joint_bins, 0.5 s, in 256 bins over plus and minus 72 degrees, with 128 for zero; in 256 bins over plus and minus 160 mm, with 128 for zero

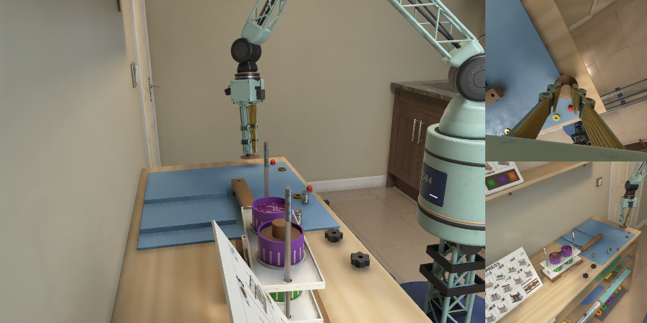R joints 25 40 109 14 34 -1, 698 -266 72, 1 14 -99, -59 -80 -12, 28. Torso joints 155. Camera 957 1107 486, -16 -93 -32, -98 17 -3

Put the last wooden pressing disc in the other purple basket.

112 120 136 127 124 145 28 128
